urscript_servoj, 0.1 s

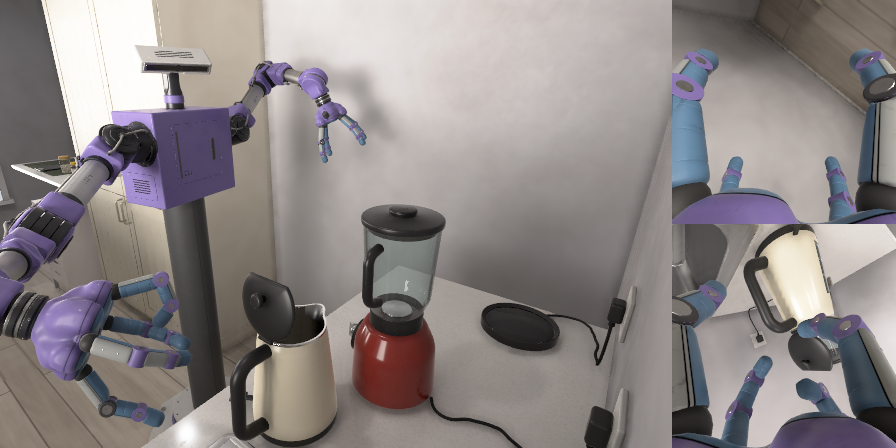R joints 41 57 48 -108 98 56, 694 -663 1122, 70 57 -43, 8 54 84, 115, tips 0 -100 179, 37 0 179, 0 34 133, -37 0 179. L joints 17 126 130 -96 80 -99, 467 414 1262, 41 15 -90, -35 -89 -31, 195, tips 0 110 179, 110 0 179, 0 -110 179, -110 0 179. Camera 1114 -989 1495, -41 85 -34, 90 44 1
servoj([0.7074, 0.9917, 0.8291, -1.8832, 1.7086, 0.9704]) # right
rq_move(105) # right
set_thumb([0.000, -0.100, 0.179]) # right
set_index([0.037, 0.000, 0.179]) # right
set_middle([0.000, 0.034, 0.133]) # right
set_ring([-0.037, 0.000, 0.179]) # right
servoj([0.3019, 2.1905, 2.2705, -1.6781, 1.3944, -1.7353]) # left
rq_move(0) # left
set_thumb([0.000, 0.110, 0.179]) # left
set_index([0.110, 0.000, 0.179]) # left
set_middle([0.000, -0.110, 0.179]) # left
set_ring([-0.110, 0.000, 0.179]) # left

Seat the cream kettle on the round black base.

servoj([0.7122, 0.9555, 0.8471, -1.9258, 1.6165, 1.2665]) # right
set_middle([0.000, 0.034, 0.132]) # right
servoj([0.3031, 2.1871, 2.2705, -1.6805, 1.3970, -1.7362]) # left
